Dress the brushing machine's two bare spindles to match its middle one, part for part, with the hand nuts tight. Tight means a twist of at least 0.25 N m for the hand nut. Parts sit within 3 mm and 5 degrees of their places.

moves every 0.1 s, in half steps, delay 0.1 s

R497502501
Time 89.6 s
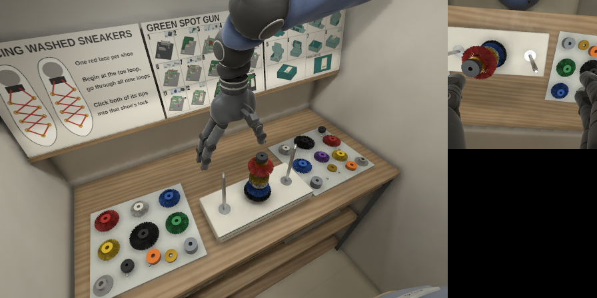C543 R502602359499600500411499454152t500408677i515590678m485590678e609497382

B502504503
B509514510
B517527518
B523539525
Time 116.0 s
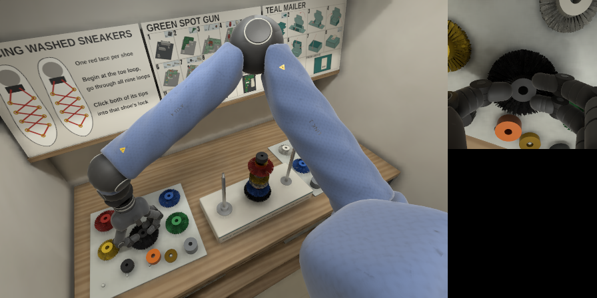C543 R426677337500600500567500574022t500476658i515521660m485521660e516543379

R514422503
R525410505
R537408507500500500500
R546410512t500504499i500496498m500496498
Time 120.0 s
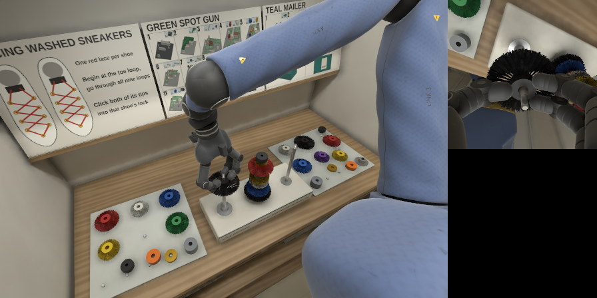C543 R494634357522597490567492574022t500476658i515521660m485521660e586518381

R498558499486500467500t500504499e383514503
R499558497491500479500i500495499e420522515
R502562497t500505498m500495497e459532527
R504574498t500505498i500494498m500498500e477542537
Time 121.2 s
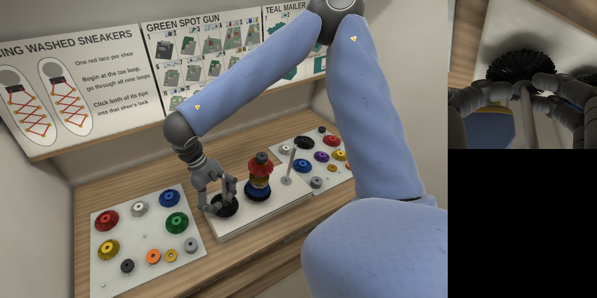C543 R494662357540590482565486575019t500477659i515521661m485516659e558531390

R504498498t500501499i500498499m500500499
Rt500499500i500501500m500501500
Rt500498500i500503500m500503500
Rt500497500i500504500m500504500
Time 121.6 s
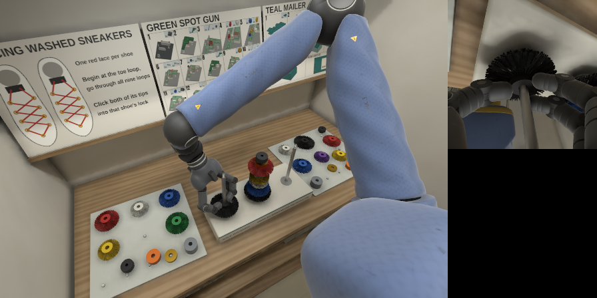C543 R494661357540590482565486575020t500476659i515522661m485516658e558531390

Rt500495500i500505500m500505500
Rt500494500i500506500m500510501
Rm500509501
Ri500503499m500507501
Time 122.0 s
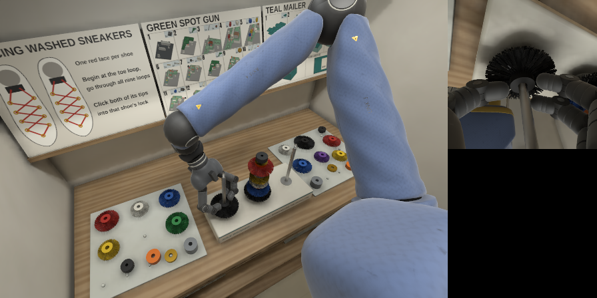C543 R495661357540590482565486574032t500471659i515527661m485524659e559531390

hold
hold
R491492504
R478484515
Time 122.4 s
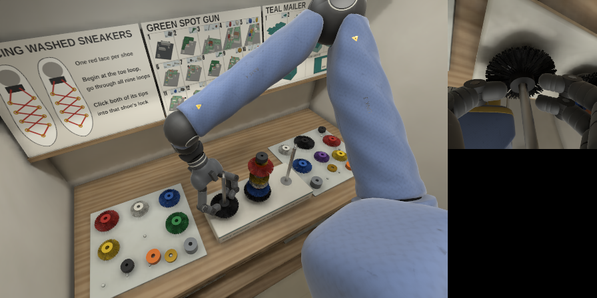C543 R494661357540590482565486575037t500469659i515529660m485528660e559531390

R457486524502500504500
R437496531505500507500
R422508532507500516500t500500499
R416514531511500522500e485512506
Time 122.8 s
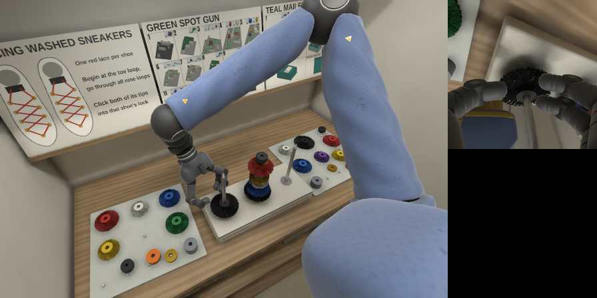C543 R483659363537592484566487574037t500469659i515529660m485528660e554530388

R414518530515500527500e491512508
R412522526516500529500e493516512
R413524524513500530500
R413526524513500530500
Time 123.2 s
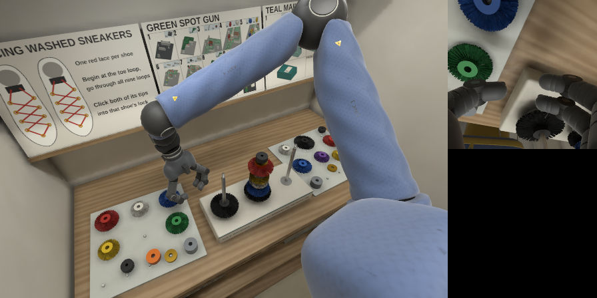C543 R464663369519598492568493573037t500469658i515529660m485528660e550533390

R417526524512500527500
R421526522511500522500
R435522518507500516500
R451520514504500509500
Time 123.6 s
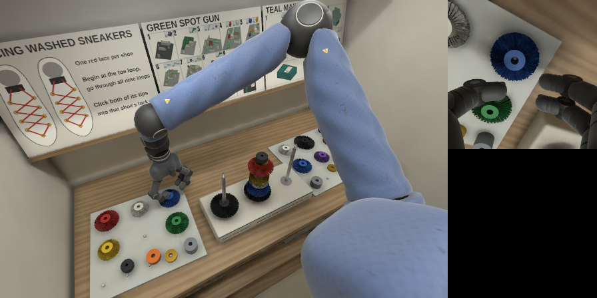C543 R445669374503600499568499573037t500469658i515529660m485528660e545539393

R472510509
R490504501
hold
hold
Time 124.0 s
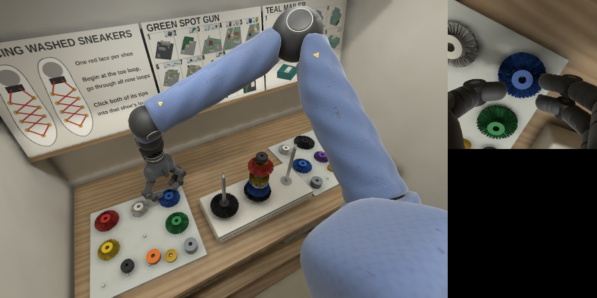C543 R440671376500600500568500573037t500469658i515529660m485528660e541542393

hold
hold
hold
hold
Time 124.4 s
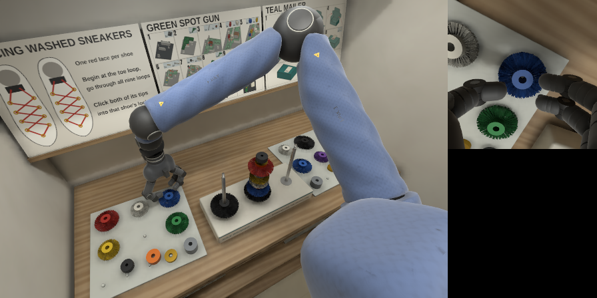C543 R440671376500600500568500573037t500469658i515529660m485528660e541542393

hold
R501514498e492502498
R499530497
R499536497
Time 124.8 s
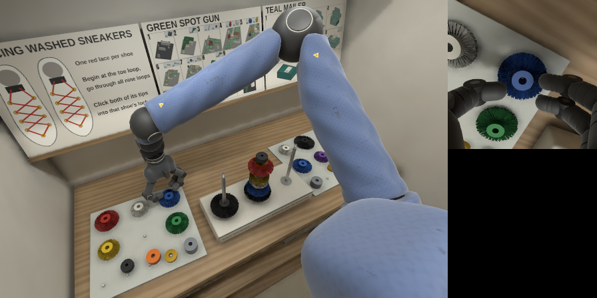C543 R440673376500600500568500573037t500469658i515529660m485528660e541542393

R503532499
R503524499
R501516498
hold
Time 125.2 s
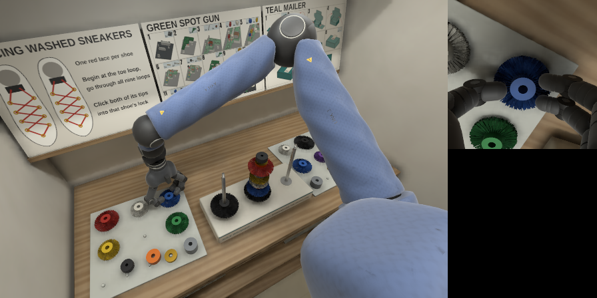C543 R440679376500600500568500573037t500469658i515529660m485528660e538546395

hold
hold
Rt500505500i500495500m500496500
hold
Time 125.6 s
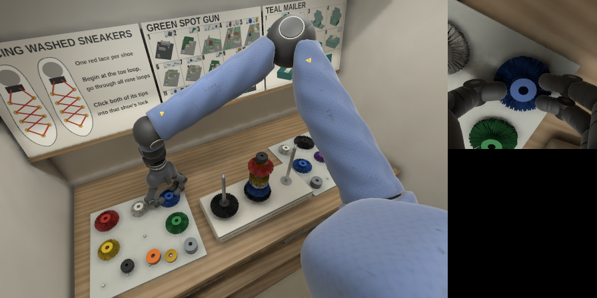C543 R440679376500600500568500573037t500469658i515529660m485528660e538546395

Ri500495500m500496500
Rt500503500i500495500m500496500
Ri500495500m500496500
Rt500502500i500495500m500496500
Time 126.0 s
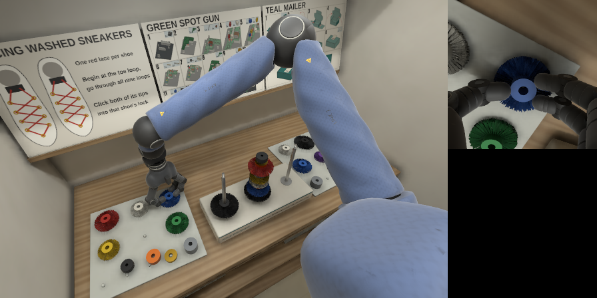C543 R440679376500600500568500573026t500474658i515523660m485523660e538546395

Rt500503500i500495500m500496500
Rt500499500i500499500m500501500
Rt500501499i500499499m500499499
R501502498t500503498i500497498m500497498
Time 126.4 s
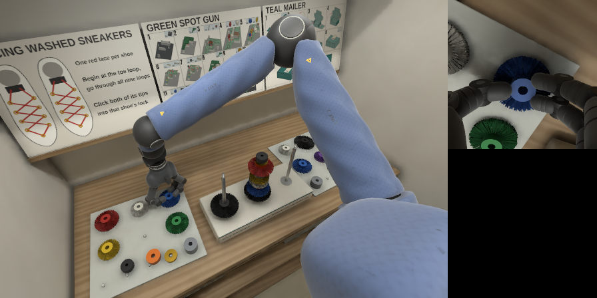C543 R440679376500600500568500573024t500475659i515520660m485522660e538546395

Rm500497499
Rt500504499m500496499
hold
Ri500496499
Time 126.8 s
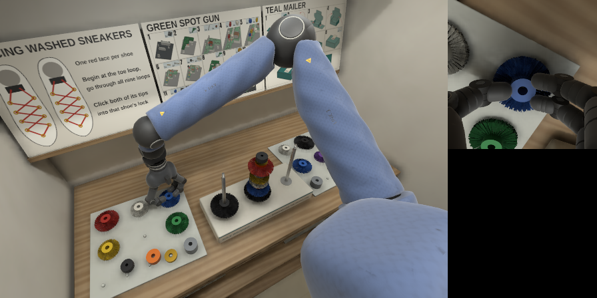C543 R440679376500600500568500573022t500476658i515520660m485521660e538546395

hold
hold
R501484498t500504498
R504464498t500505498i500495498m500495498
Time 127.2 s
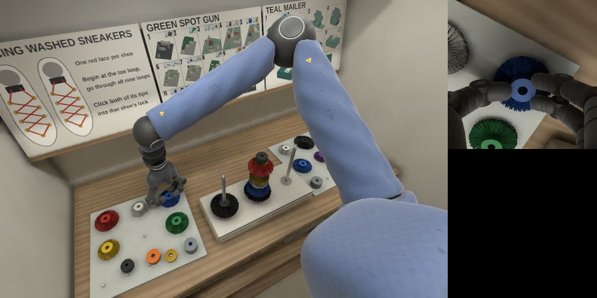C543 R440679376500600500568500573022t500476658i515520660m485521660e538546395

R509440496
R515424494t500506498
R522410489e539446472
R530406487i500494497m500494498
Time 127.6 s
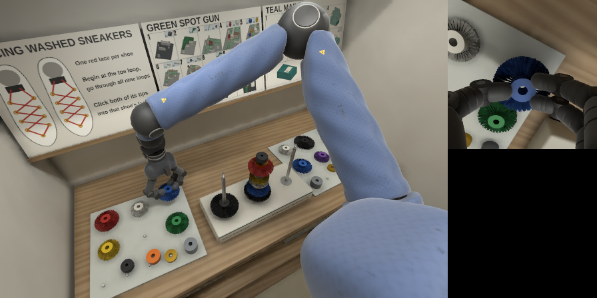C543 R442668375500600500568500573022t500476658i515520660m485521660e543540393

R536406486
R543410485
R548414481
R555416480e563452469
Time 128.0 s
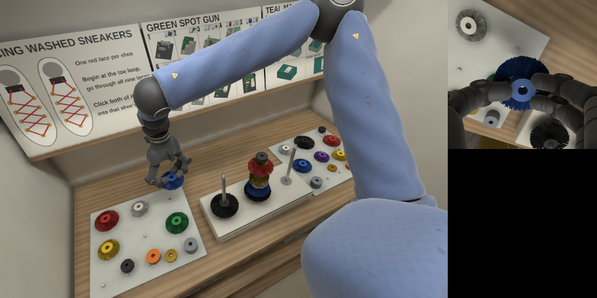C543 R450645372499600500568500573022t500476658i515520660m485521660e556529387

R558418478
R565422475
R569430475
R573438472
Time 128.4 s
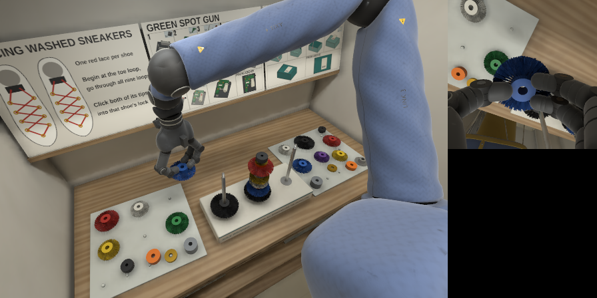C543 R464628367499600500568500573022t500476658i515520660m485521660e571520382

R579446469
R585458468e584482477
R587472469e584490481
R583486471e578500489
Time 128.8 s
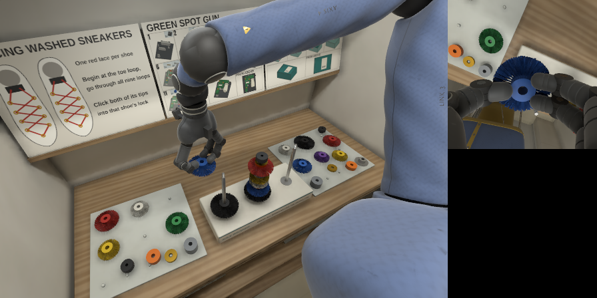C543 R481617362499600501568500573022t500476658i515520660m485521660e590515377

R567500476e560506495
R548506481e541506500
R525506489
hold
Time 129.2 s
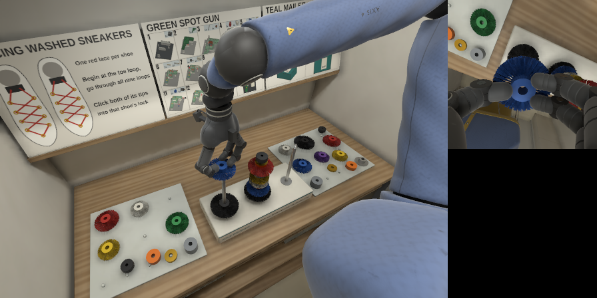C543 R494617357499600501568500573022t500476658i515520660m485521660e604516376

hold
hold
R500502500
hold
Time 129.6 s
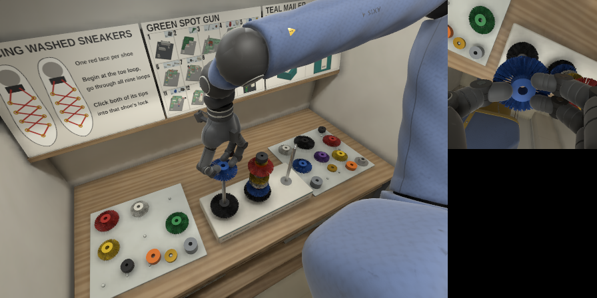C543 R495617357500600500568500573022t500476658i515520660m485521660e605516376

R500502500
hold
R498502499
hold
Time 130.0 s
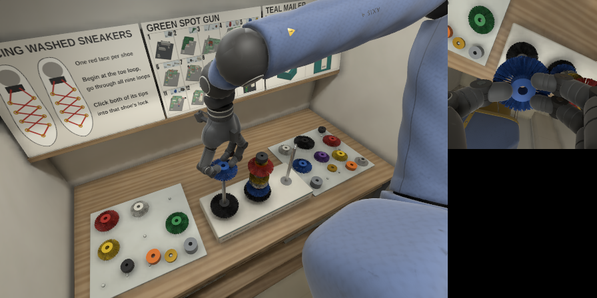C543 R495617357500600500568500573022t500476658i515520660m485521660e605516376

hold
hold
R500506500502500497500
R498512499501500494500
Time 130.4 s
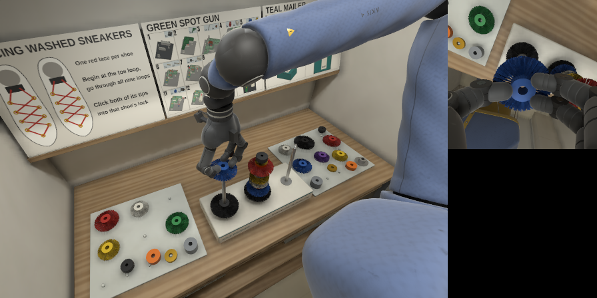C543 R495617357500600500568500573022t500476658i515520660m485521660e604516377

R498518496
R499524497501500498500
R500530500
R500534500499500497500
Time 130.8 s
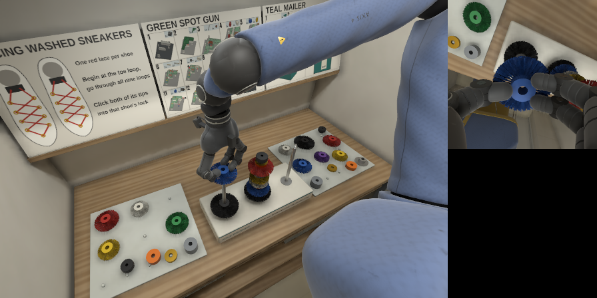C543 R494622357503600501568497573022t500476658i515520660m485521660e601516377

R500542500494500485500e454502508
R498548499488500473500e416496506
R497552498485500466500e395500507
R498556499483500465500e388506508
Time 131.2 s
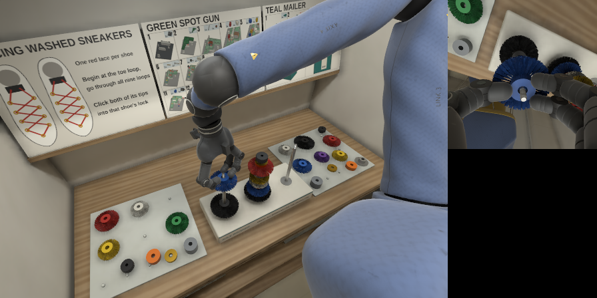C543 R494631357517598495567492573022t500476658i515520660m485521660e591517379

R498558499483500465500e382512505
R498558499485500466500e383506491
R501560498491500479500e419510498
R502560497e461522517
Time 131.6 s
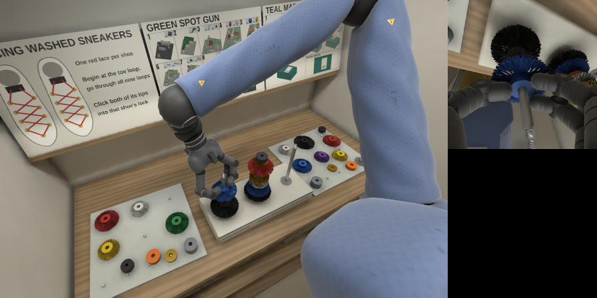C543 R494643357540590484565484575022t500476659i515520660m485520661e566519380

R504556498e483530527
R504550498500500500500e490528526
R504536498
R504524498
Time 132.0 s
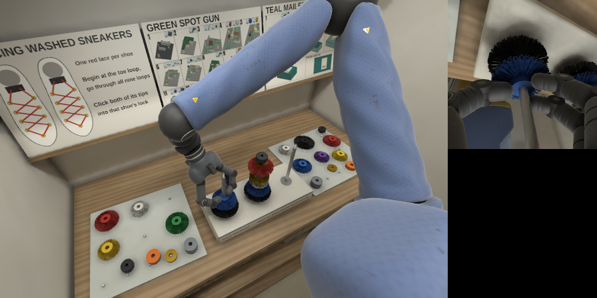C543 R494654357542589483564484575019t500477658i515520660m485516658e559524384

hold
R504504498
hold
hold
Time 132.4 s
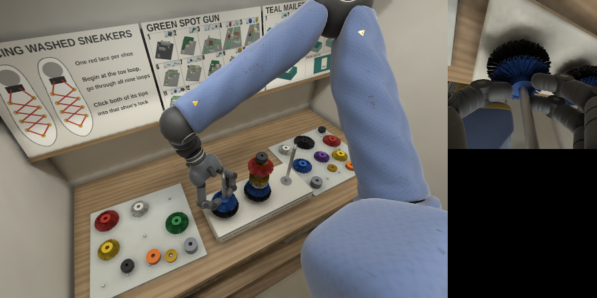C543 R494656357542589483564484575019t500477658i515520660m485516658e558526385

R504498498t500504499i500495498
Rt500501500i500498500
R504498498t500499500i500501500m500501500
Rt500498500i500503500m500502500
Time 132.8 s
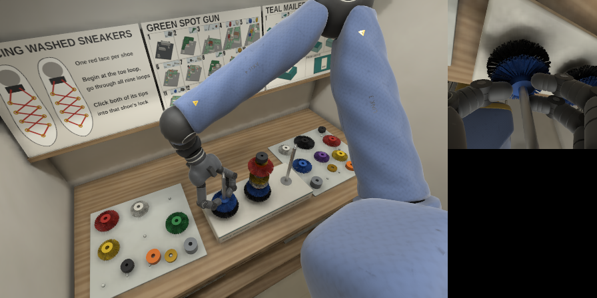C543 R494656357541589483564484575019t500476659i515520660m485516658e558526385

Rt500496500i500504500m500504500
Rt500495500i500505500m500506500
Rt500489501i500511500m500514501
Rt500492501m500513501
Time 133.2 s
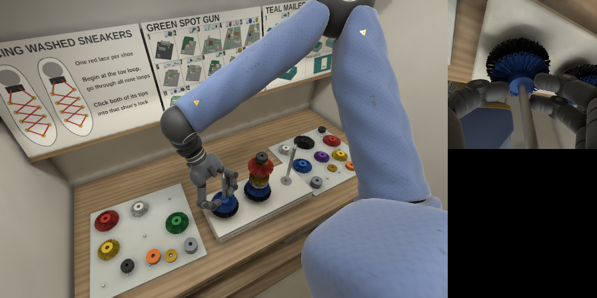C543 R495656357541590484564484575028t500472659i515524660m485521658e559526385

R499498497m500510501
Rt500499500m500505501
Rt500500499
hold
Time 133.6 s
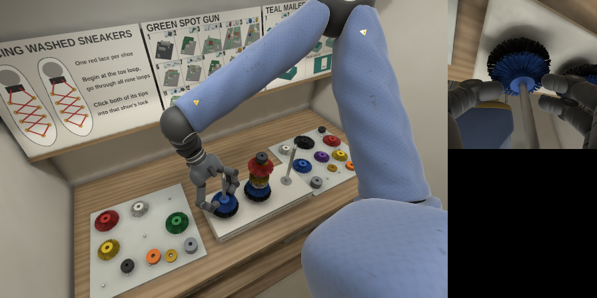C543 R495656357541590484564484575045t500465659i515533660m485532660e559526385

hold
R485490506
R466482511
R442488502499498502500
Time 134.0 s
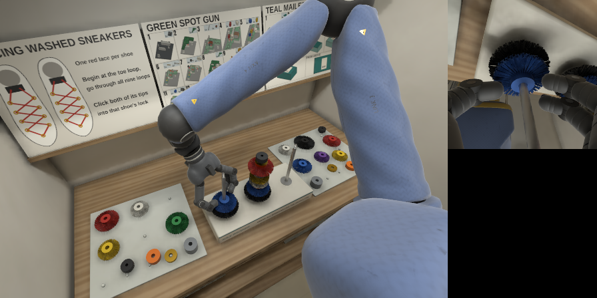C543 R492654358541590484564484575045t500465659i515533660m485533660e558525384

R423500486499492506500
R415512468497476514500e446506486
R417520451492460526500e461506492
R423526441491448532500e474506497
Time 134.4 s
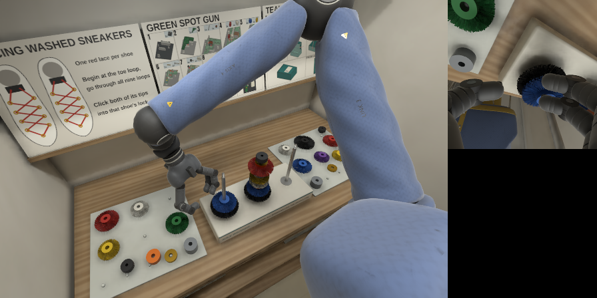C543 R476655354537592486555490583045t500465659i515533660m485533660e547525381

R428528436493442533500e478506499
R432530434493442533500e478506494
R433530432496440532500e474504492
R434530430498440531500e468504487
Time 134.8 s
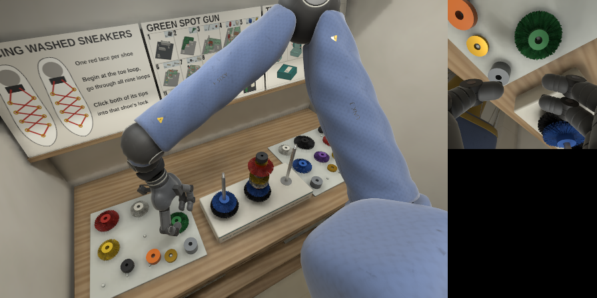C543 R460661340521598493517504599045t500465659i515533660m485533660e539526378

R434532430501442531500e462502481
R436530434504450525500
R439528441504460521500
R449524453502476513500
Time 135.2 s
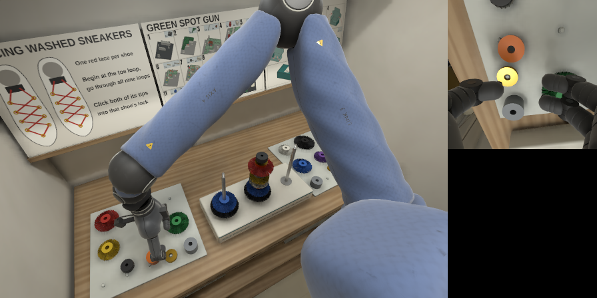C543 R445667326504600500476501597045t500465659i515533660m485533660e529526373

R462518469
R479508484
hold
hold
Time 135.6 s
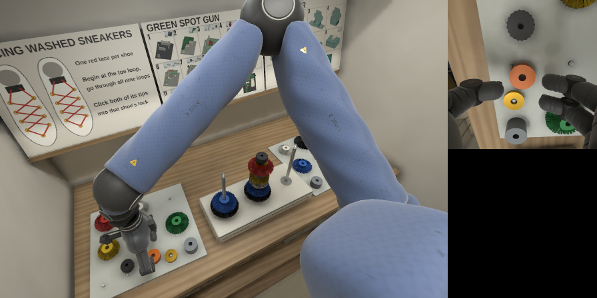C543 R438670320501600501470500595045t500465659i515533660m485533660e521528369

R503502499499500502500
R503506499
R503522499
R503540499
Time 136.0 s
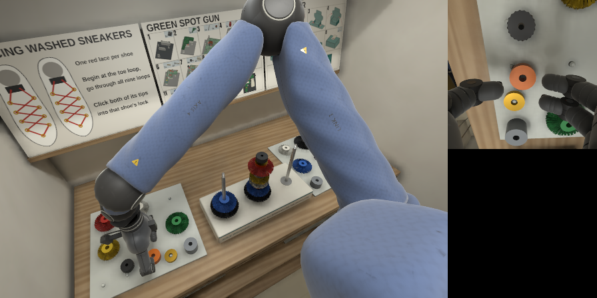C543 R438671320500600500470500595045t500465659i515533660m485533660e521529370

R501546498
R501542498e480520507
R503532499e486514504
R502522501e493510505
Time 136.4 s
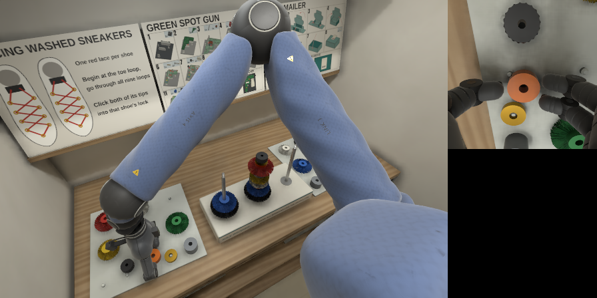C543 R438680319500600500470500595045t500465659i515533660m485533660e516534371

R502510501e496504502
hold
hold
hold
